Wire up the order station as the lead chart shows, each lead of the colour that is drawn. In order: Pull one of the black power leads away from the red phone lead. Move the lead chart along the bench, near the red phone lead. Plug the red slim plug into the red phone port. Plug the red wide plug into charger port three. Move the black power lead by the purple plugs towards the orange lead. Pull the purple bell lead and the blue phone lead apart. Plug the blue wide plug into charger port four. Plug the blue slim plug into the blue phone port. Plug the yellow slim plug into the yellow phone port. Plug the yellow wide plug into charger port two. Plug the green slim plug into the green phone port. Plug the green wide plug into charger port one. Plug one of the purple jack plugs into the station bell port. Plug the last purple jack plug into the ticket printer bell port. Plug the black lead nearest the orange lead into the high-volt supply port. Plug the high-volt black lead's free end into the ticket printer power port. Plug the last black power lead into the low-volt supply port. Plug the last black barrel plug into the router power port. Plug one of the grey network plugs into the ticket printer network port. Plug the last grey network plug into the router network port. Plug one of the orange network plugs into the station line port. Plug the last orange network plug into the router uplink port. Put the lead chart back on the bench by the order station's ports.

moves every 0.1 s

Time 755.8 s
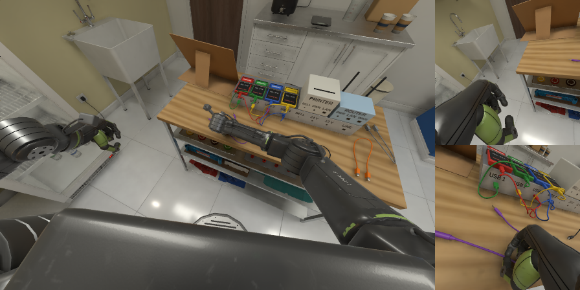C556 R512648368489598514579500562000t518538606i519551608m507545563r490542557l478542552e558588300 L415599320524597509532500405009t518470606i518436608m507457574r490460566l478461560e368556228 E507557

R501489499t500507496i501493496m500501499r500501499
R501488499t500505498i501496498r499501499
R501483499
R501478499m500500501r500501500
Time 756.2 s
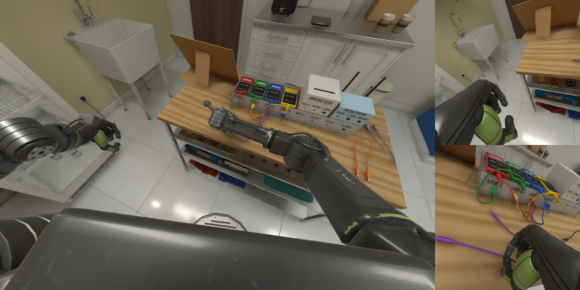C556 R512642368489598514579500562000t518538607i520551608m507545563r490542556l478542551e559586301 L415599320524597509532500405009t518470606i518436608m507457574r490460566l478461560e368556228 E507557

R500478499i501495497
R500482499
R501490499
hold
